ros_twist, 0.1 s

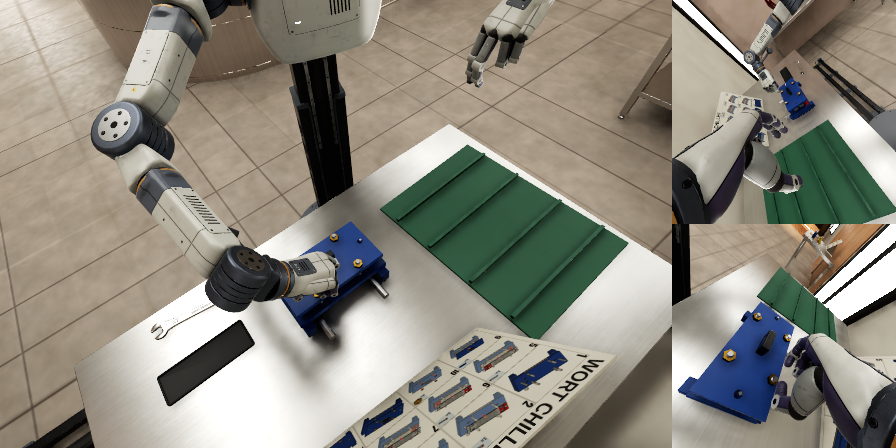R 588 -184 116, 0 1 -100, -29 96 1, 13, tips 17 27 106, 17 67 108, 7 43 74, -10 40 66, -21 39 60. L 389 243 347, 0 0 -100, -37 93 0, 70, tips 15 -5 125, 24 -89 125, 6 -89 125, -10 -40 66, -22 -40 59. Base. Camera 898 -171 745, -57 9 -82, 29 95 -10

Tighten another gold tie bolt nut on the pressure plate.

right_twist: {linear: {x: 0.005, y: -0.003, z: -0.081}, angular: {x: -0.01, y: 0.03, z: 0.00}}
right_gripper: {position: 0.013}
right_thumb: {thumb_x: 0.000, thumb_y: 0.000, thumb_z: 0.000}
right_index: {index_x: 0.000, index_y: 0.000, index_z: 0.000}
right_middle: {middle_x: 0.000, middle_y: 0.000, middle_z: 0.000}
right_ring: {ring_x: 0.000, ring_y: 0.000, ring_z: 0.000}
right_little: {little_x: 0.000, little_y: 0.000, little_z: 0.000}
left_twist: {linear: {x: 0.000, y: 0.000, z: 0.000}, angular: {x: 0.00, y: 0.00, z: 0.00}}
left_gripper: {position: 0.070}
left_thumb: {thumb_x: 0.000, thumb_y: 0.000, thumb_z: 0.000}
left_index: {index_x: 0.000, index_y: 0.000, index_z: 0.000}
left_middle: {middle_x: 0.000, middle_y: 0.000, middle_z: 0.000}
left_ring: {ring_x: 0.000, ring_y: 0.000, ring_z: 0.000}
left_little: {little_x: 0.000, little_y: 0.000, little_z: 0.000}
cmd_vel: {linear: {x: 0.000, y: 0.000}, angular: {z: 0.00}}
